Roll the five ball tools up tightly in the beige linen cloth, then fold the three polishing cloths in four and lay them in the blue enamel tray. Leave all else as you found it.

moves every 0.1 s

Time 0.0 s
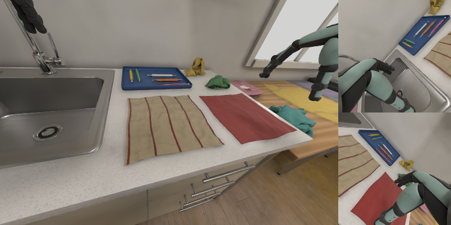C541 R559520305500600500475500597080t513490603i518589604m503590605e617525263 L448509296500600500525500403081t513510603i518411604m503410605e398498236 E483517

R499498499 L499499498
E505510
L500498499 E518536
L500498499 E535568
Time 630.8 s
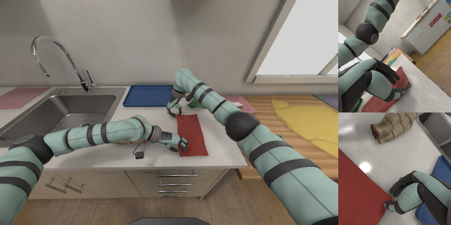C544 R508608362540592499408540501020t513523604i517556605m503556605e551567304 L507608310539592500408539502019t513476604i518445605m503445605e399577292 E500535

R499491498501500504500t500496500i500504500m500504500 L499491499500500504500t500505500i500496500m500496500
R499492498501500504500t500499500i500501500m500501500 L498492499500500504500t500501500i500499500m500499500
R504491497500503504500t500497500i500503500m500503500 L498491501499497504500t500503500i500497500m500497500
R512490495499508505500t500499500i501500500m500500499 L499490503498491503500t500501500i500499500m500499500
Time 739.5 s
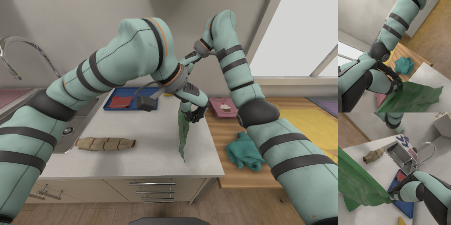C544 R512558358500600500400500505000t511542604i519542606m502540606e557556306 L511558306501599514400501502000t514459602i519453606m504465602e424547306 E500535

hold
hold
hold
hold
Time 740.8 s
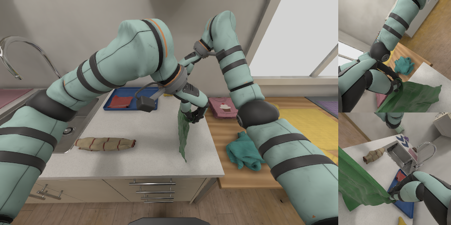C544 R512558358500600500400500505000t511542604i519542606m502540606e557557306 L511558306501599514400501502000t514459602i519453606m504465602e424547306 E500535

hold
hold
R496504499500500498500 L496504498
R492509499500500497500e488505499 L492510498500500498500e491518498
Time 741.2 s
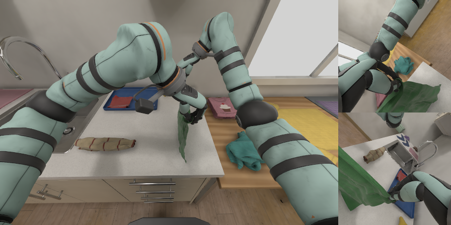C544 R511560358502600500400502505000t511542604i519542606m502540606e556557306 L510560306501599514400501502000t514459602i519453606m504465602e422548306 E500535

R490511498500500497500 L490512499500499497500e489523497
R490512498500500497500 L490512499500500497500e488520496
R491512498501500497500 L490512498500500497500e487519496
R492511498501500497500 L491511498500500497500
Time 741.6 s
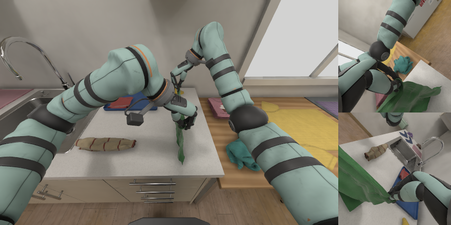C544 R507566358506600500400506505000t511542604i519542606m502540606e553561305 L506566306507599514400506502000t514459602i519453606m504465602e418557305 E500535

R491511499500500498500 L491511499500500498500
R490511499500500498500 L489512499500500499500
R489511498 L489512498500500499500
R488511498500500499500 L489511498500500498500
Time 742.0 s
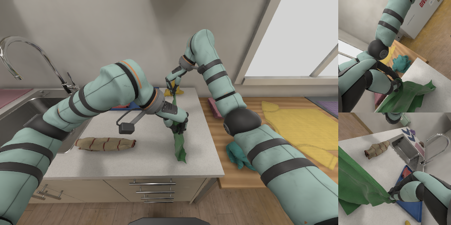C544 R502571358509600500401509505000t511542604i519542606m502540606e549563305 L502572306509599514400509502000t514459602i519453606m504465602e412564302 E500535

R489511498500500498500 L489511499
R490511498e497500499 L490511498500500499500
R495506499e501499500 L494506498
hold
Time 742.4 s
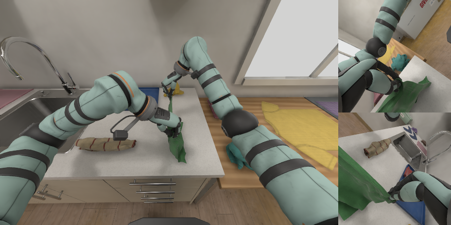C544 R499576358511599500401511505000t511542604i519542606m502540606e548564304 L498576306511598514401511502000t514459602i519453606m504465602e407569299 E500535

L501499499
hold
hold
R500498498
hold
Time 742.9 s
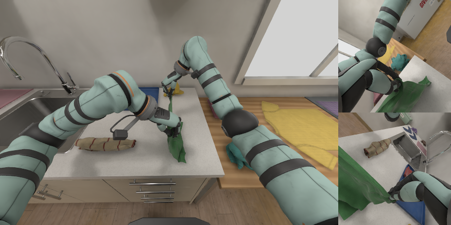C544 R499575358510599500401510505000t511542604i519542606m502540606e548565304 L498576306511598514401511502000t514459602i519453606m504465602e407569299 E500535

hold
hold
R495500499500500499500e497494501 L494500499500500499500
R488501499500500498500e495490501 L488501498500500498500
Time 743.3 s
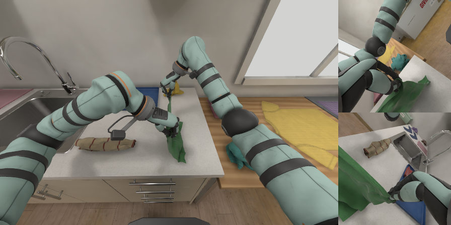C544 R498576358511599500401511505000t511542604i519542606m502540606e547564305 L497576306511598514401511502000t514459602i519453606m504465602e405570298 E500535

R485501498501500498500 L486501498500500498500
R486501498501500498500 L485502498500500498500
R487501498500500498500 L486502499500500498500
R487501499500500498500 L487501499500500498500e489511489
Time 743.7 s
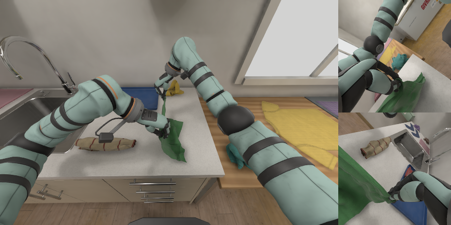C544 R492577358515599500401515505000t511542604i519542606m502540606e544561305 L491577306515598514401515502000t514459602i519453606m504465602e399573294 E500535

R487501499500500498500 L487501498500500498500
R487501498501500498500 L487502499500500498500
R488503498501500498500 L488504499
R490506499 L489506498500500499500
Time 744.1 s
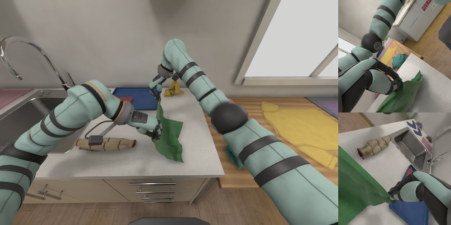C544 R485579359518598500402518505000t511542604i519542606m502540606e538558304 L485579306518597514402518502000t514459602i519453606m504465602e394577289 E500535

R490507498500500499500 L490507498
R491506498500500499500 L490507499500500499500
R491506498 L490507499
R490507498501500499500 L490507499500500499500
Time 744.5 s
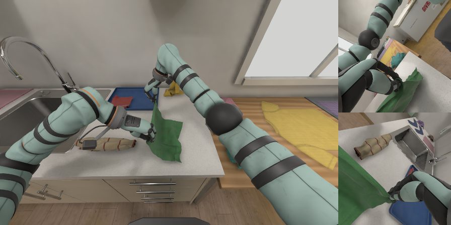C544 R480583359519598500402519505000t511542604i519542606m502540606e534557303 L479583306520597514402520502000t514459602i519453606m504465602e390581284 E500535

R490507499 L490507499
R491506498500500499500 L491506498500500499500
R496503498 L495503498
hold
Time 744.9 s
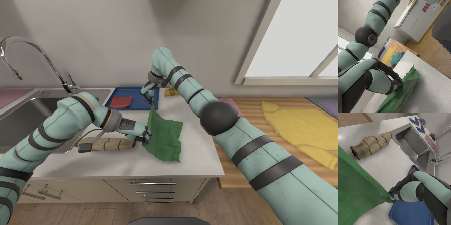C544 R477586359521598499402521505000t511542604i519542606m502540606e529555302 L476586306521597514402521502000t514459602i519453606m504465602e387584279 E500535

R502498498
hold
hold
R504501498501501502500 L501502498500501502500
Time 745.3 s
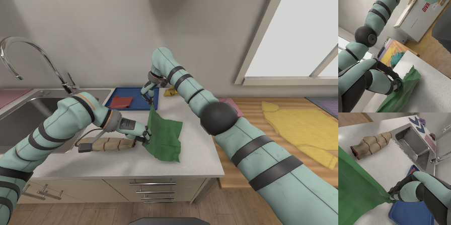C544 R476586359521598500402521505000t511542604i519542606m502540606e529555302 L476586306521597514402521502000t514459602i519453606m504465602e386584279 E500535

R507504497501502504500 L502506498500502504500
R508505497500502505500 L503508499500502505500
R509505498500502505500 L503508499500502505500e505503504
R508505498500502504500 L503507498500502505500
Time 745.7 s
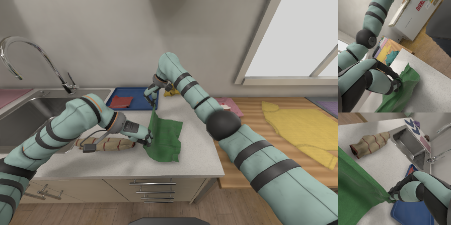C544 R479589359514599500401514509000t511542604i519542606m502540606e535563302 L476590306514598513401514505000t514459602i519453606m504465602e388584280 E500535

R508504497500502504500 L503507498500502505500
R511503497500502506500 L506505498500502505500
R515503497500502507500 L510503497501502506500
R517502497500502507500e521516499 L513502497501502507500
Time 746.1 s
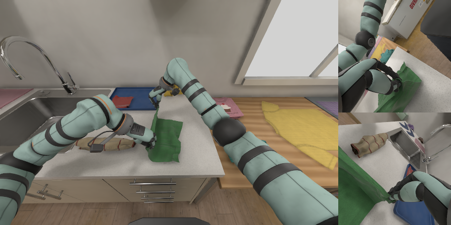C544 R483590358506600500401506511000t511542604i519542606m502540606e542571302 L478593306507599514401506508000t514459602i519453606m504465602e391583284 E500535

R516502497501502507500e523513499 L513501497501502507500
R516503497501502507500e522513498 L512501498501501507500
R516503497500502507500e518515497 L512502498501501507500
R515502497500501507500 L511502497500502507500
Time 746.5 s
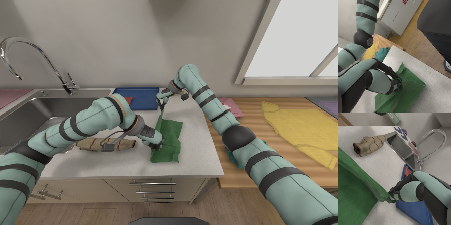C544 R489592357495600501401494515000t511542604i519542605m502540606e552578301 L484595305496599515401494511000t514459602i519453606m504465602e397579291 E500535

R515502497500501507500 L511502497500502506500
R515504497500502506500 L512503497501501506500
R513506496501501506500 L512505497501501506500
R513507496501501506500 L511506497501502505500
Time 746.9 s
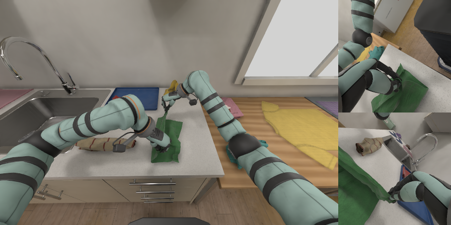C544 R495595356485599503403485516000t511542604i519542606m502540606e558585298 L488597305487598516402485513000t514459602i519453606m504465602e403575296 E500535

R513507497501501506500 L511506497501502505500
R513507497500501505500 L511505497501501506500
R512507497500501505500 L512506497501501506500
R513507497501501506500 L511506497501501505500
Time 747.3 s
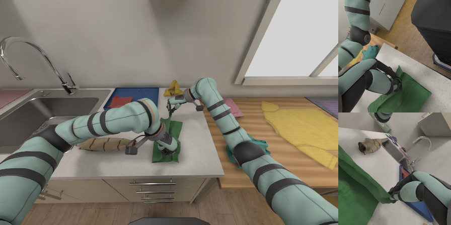C544 R500599355477597504404476518000t511542604i519542606m502540606e563592294 L493600304479596518404476515000t514459602i519453606m504465602e410573300 E500535

R513507497501501506500 L511505497501501505500
R511507497501501505500 L510506497500501505500
R509508497501500504500 L508506498500500505500
R508507497500500504500m503487492 L507506497501500504500
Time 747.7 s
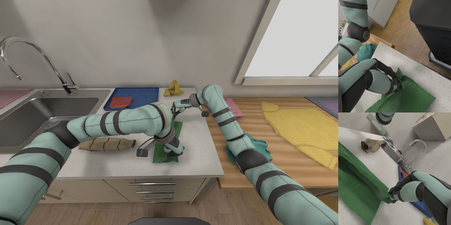C544 R505603354469595505407469518000t511542604i519542605m502540606e566598290 L497603303471594518406468515000t514459602i519453606m504465602e417572302 E500535

R508507497500500504500 L508506497501500504500
R508507496501500505500 L508506497501500504500e514503503
R508507497501500504500 L507505497501500504500
R505503498500500502500 L504503498
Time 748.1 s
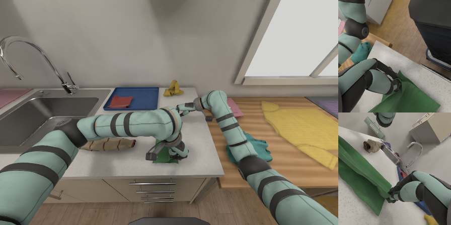C544 R508606353464593506409463518000t511542604i519542605m502541607e568602286 L500606302466592519408463514000t514459602i519453606m504465602e423572304 E500535

R501500499500500501500
hold
R499498499 L499498499
hold
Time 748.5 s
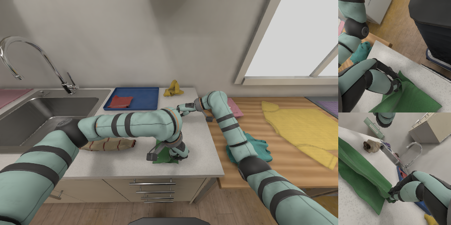C544 R508606353463593506409463518000t511542604i519542605m502541607e568602286 L500606302466592519408463514000t514459602i519453606m504465602e423572304 E500535

hold
L501498499
R501498499
hold
hold
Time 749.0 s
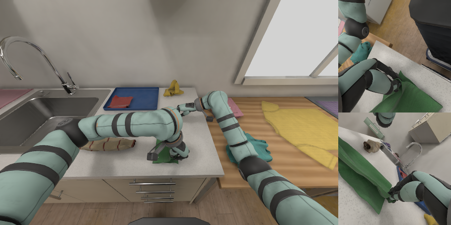C544 R509606353463593506409463518000t511542604i519542606m502541607e568602286 L500606302466592519408463514000t514459602i519453606m504465602e424572304 E500535

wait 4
R501500499500500499500 L501500499
R502502499 L502502499500500499500
R503503499500500499500 L502503498
R503503499500500498500 L501503498500500498500
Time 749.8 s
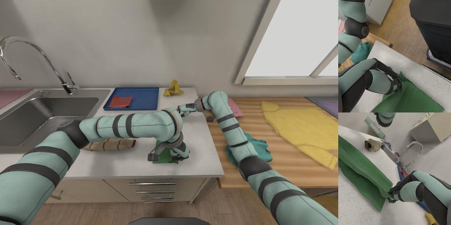C544 R510607353464593506409464518000t511542604i519542606m502541607e569602286 L501607302467592519408464514000t514459602i519453606m504465602e424573303 E500535

R502502499 L502503498
R502502499500500499500i496478488 L502502498500500499500
R502500498500500498500t505521490i497483492m502492495 L501500498500500499500t502484492i498516492m500501499
R502498498t503508497i498492497m501496497 L501498499500500498500t500498499i498508497m500495502
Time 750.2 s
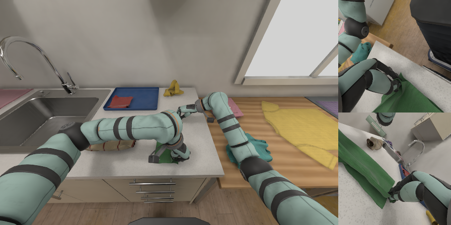C544 R511609353466594506408466518000t511542604i519542606m503541607e570602285 L502609302468593519407466514000t514459602i519453606m504465602e424575303 E500535

R501497499500500499500t501491500i500506500m500506499 L501497499t500513503i500497500m500485504
R501498499t501493501i499501500m500500498 L501498499500500499500t499510503i501502499m500488504
R501498499499500499500t502488501i499505500m500505499 L501498499t498517503i501497499m501483503
R501497499t502491501i499501499m500503499 L501497499500500499500t498510501i501500499m501489502
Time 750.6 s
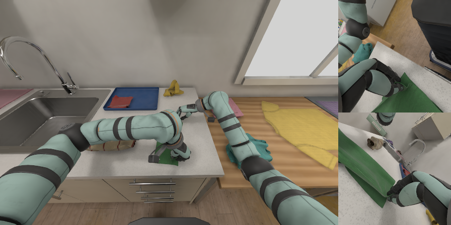C544 R511609353468595505407468518000t512537604i518546606m503544605e570601286 L502608302470594519406468514005t513469605i518450606m504453604e424575303 E500535

R501496499500500499500t502486500i498506498m500509499 L502497499t500513500i501495499m501485501
R501497499t501486500i498512498m501515499 L501498499499500499500t500507500i500493500m500489500
R501498499500500499500t500490500i499515498 Lt501503500m499496500
Rt499495500i499512498m500510500 L500498499m499501500
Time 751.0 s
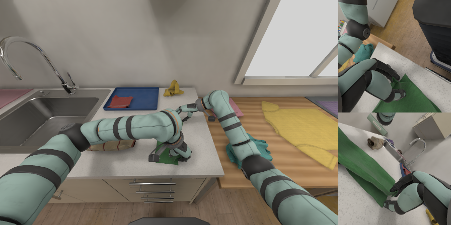C544 R512608353469595505407469519023t514522604i517557604m504557604e570601286 L503608302472594518406469515026t512480605i518443605m504439605e424576303 E500535

Rt499499500i500508499m500505501 Lm500503500
Ri500504501
Ri500501502m500500501
Ri501498502m500498501
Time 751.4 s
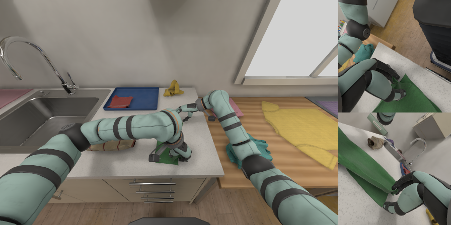C544 R512608353469595505407469519030t513520604i517564603m504562605e571601286 L503608302472594518406469515025t513479605i518442605m504442605e424576303 E500535

Ri501497501
Ri501495501m500497500
Ri500495500m500497499
Ri500496500
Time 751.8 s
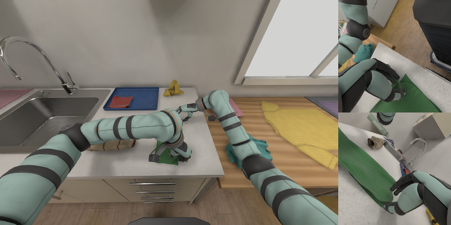C544 R512608353469595505407469519026t513520604i518560605m504559605e571601286 L503608302472594518406469515025t513479605i518442605m504442605e424576303 E500535

Rm500499500
hold
hold
R502498499500500497500i500501500 L502499499500500497500t500501500m500499500
R505499499500500495500t500498500i500502500m500502500 L503498499500500495500t500502500i500498500m500498500
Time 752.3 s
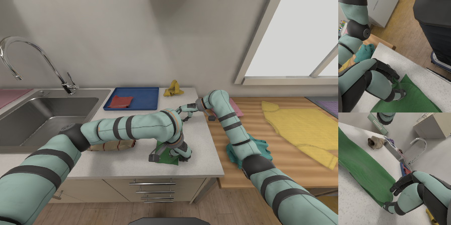C544 R513608353471596505406471519025t513521604i518558605m504558605e571600287 L504608302473595518406471515025t513479605i518442605m504442605e423576302 E500535

R505499499499500494500 L503498498500500494500
R505499499499500494500t500498500i500502500m500502500 L504498498499500494500t500502500m500498500
R505499499499500494500e499495503 L504498499499500494500
R506499499500500494500 L504498499499500494500
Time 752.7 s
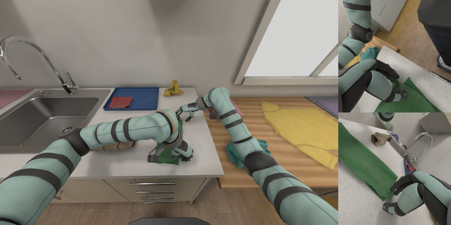C544 R515609353480598503404480519029t513519604i518560605m504560605e572598288 L506608302482597517403480515029t513482605i518440605m504440605e422580301 E500535

R506499499500500496500 L505497498500500496500
R506498498 L506496498500500498500
R506498498500500498500 L506496499500500498500
R507498499 L506495499500500498500e505504499
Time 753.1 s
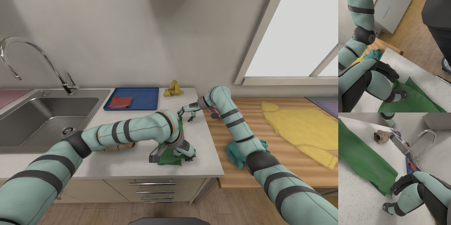C544 R518609353484599503403483519029t513518604i518560605m504560605e574597288 L508607302486598516403484515029t513482605i518440605m504439605e423582300 E500535

R507497499499500498500 L506495498
R506498499 L505496498500500499500
R503498499 L503497499
hold
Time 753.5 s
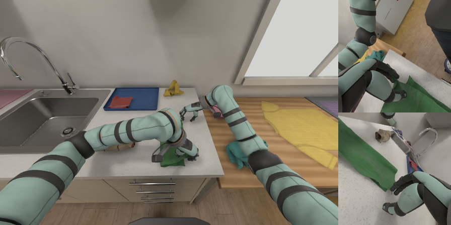C544 R521608353486599502403486519029t513518604i518560605m504560605e575596288 L511606302488598516402486515029t513482605i518440605m504439605e425582300 E500535

hold
hold
R501495498 L498500499499499496500
R503491498 L496501499497497492500
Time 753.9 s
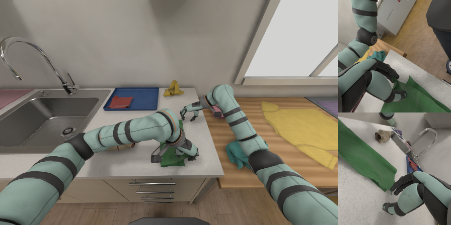C544 R521607353486599502403486519029t513518604i518560605m504560605e575596288 L510606302492599514401490514029t513482605i518440605m504439605e424584299 E500535

R503490498 L495502498496497491500
R503490498 L496502498497497491500t500499500m500501500
R503489499 L496502499497497491500
R503489499 L496503499497497491500
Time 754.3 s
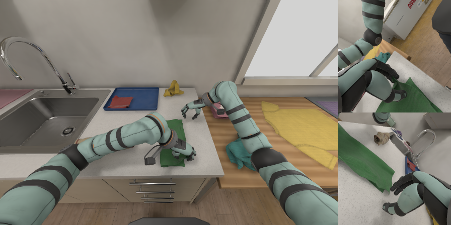C544 R523603353486599502403486519029t513518604i518560605m504560605e577594289 L509608301505599509401505510028t513481605i518440605m504440605e418592294 E500535

R503490498 L496503498496496492500
R503490498 L497502499497496492500
R503492496499503499500 L498503499498498495500
R502494494499507499500 L499503499
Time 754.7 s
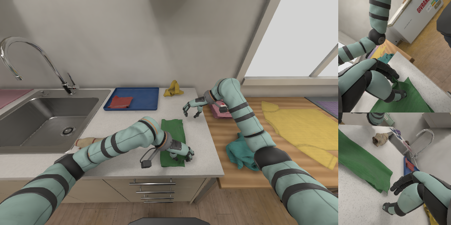C544 R524600352487599502403487523029t513518604i518560605m504560605e579592290 L508610301514599505401514505028t513481605i518440605m504440605e415598289 E500535

R502494494499509500500 L500503498e502506496
R502494494498509500500 L501503498t500502500i500498500m500498500
R501494494498508499500 Lt500503500
R499500501501497500500 L499498499500500500500m500498500
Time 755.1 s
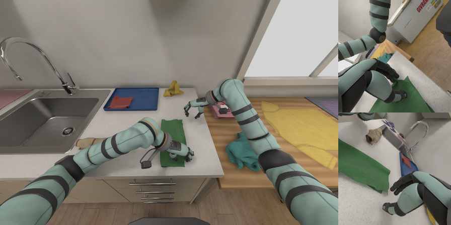C544 R525599350488599501407488534029t513518604i518560605m504560605e582593288 L508610301514599505401514505031t513482605i518439605m504439605e414599288 E500535

L499498499
hold
hold
hold
Le496492504
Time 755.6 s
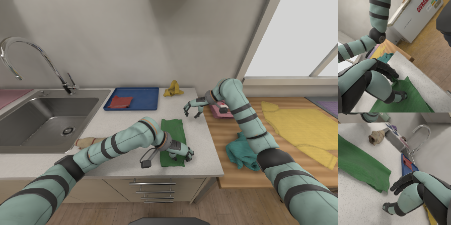C544 R525599351487599502405487529029t513518604i518560605m504560605e581593289 L508610301514599505401514505033t513484605i518438605m504438605e414599288 E500535

Le487474513
Le483460518
Le485455518
R500498498 Le489454517
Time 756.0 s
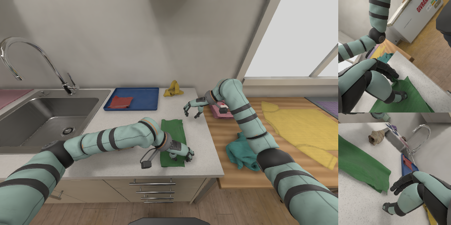C544 R525599351487599502405487529029t513518604i518560605m504560605e581593288 L508610301514599505401514505033t513484605i518438605m504438605e409584295 E500535

Le493453515
Le497460511
hold
hold
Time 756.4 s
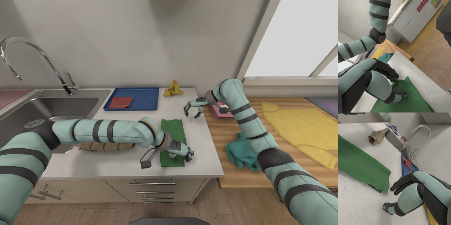C544 R525599351487599502405487529029t513518604i518560605m504560605e581593288 L508610301514599505401514505033t513484605i518438605m504438605e406568299 E500535

hold
R500497497500503500500t500499500i500501500m500501500 L501500499t500502500i500497500m500497500
R501495495499506500500 L501501498t500499500i500501500m500501500
R501495495498507499500 L502501497
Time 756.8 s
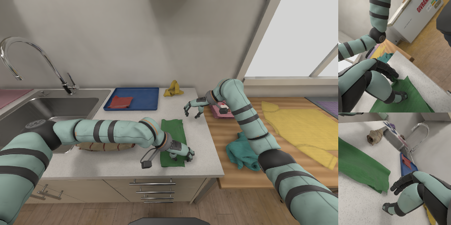C544 R525598350487599502406487533030t512518604i518561605m504561605e582593288 L509610301514599505401514505035t512484605i518437605m504437605e407569299 E500535

R501495495498507499500 L502501497t500501500i499500500m500499500
R501495495499507499500 L502500499m500498500
R501496495499507499500 L502499499i500498500
R501495495498507500500 L502499499t500504500i500497500m500497500
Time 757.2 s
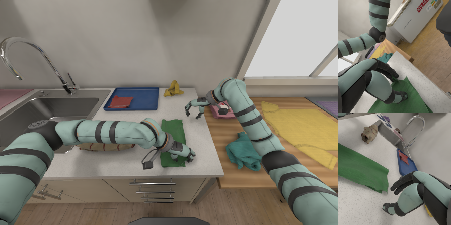C544 R526597348489599501411490544031t512518604i518561605m504561605e585593287 L510611301514599505401514505036t512485605i518437605m504437605e408569300 E500535

R502495495498508500500 L503499499m500498500
R502495495499508499500 L503499499t501506500i500496500m500496500
R501495495499507499500 L503499499t501504500i500498500m500498500
R501495495498507499500 L502499498t501507499i500495500m500495500
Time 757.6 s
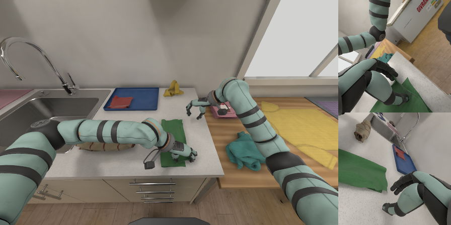C544 R526595347490599500416492554031t512518604i518561605m504561605e587592286 L511611301514599505401514505044t513490605i518433605m504433605e409569300 E500535

R501495495498507500500e501500499 L502499498t500504499i500497500m500498500
R501494495499507500500e501501499 L503498499t500508499i500495500m500495500
R501495494499507499500 L502498499t500505500i500497500m500497500
R501495494498507499500 L502498499t500505500i500495500m500494500
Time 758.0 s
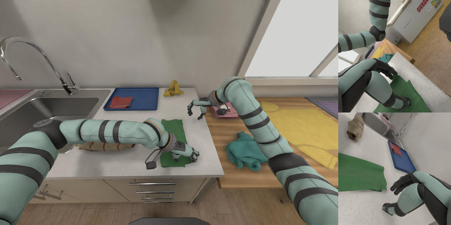C544 R527594345490600498423494563031t512518604i518561605m504561605e589592285 L512611301514599505401514505056t513497604i518428605m504428605e410569301 E500535

R501495495498507499500 L502498499t500502501
R501495495499507499500 L501499499t500500501
R500495495499506499500
R500496497499504500500 Lt500498500
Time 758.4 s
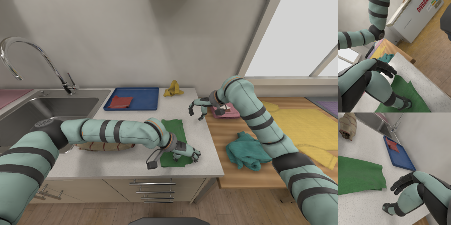C544 R528592343491600497429496570031t512518604i518561605m504561605e591590285 L513610301514599505401514505061t513499605i518425605m504424605e411569301 E500535

Lt500499500i500501500
L500499499t500495500i500503500m500502500
Lt500491500i500506500m500504499
R499499498500498499500 L500498499i500506500
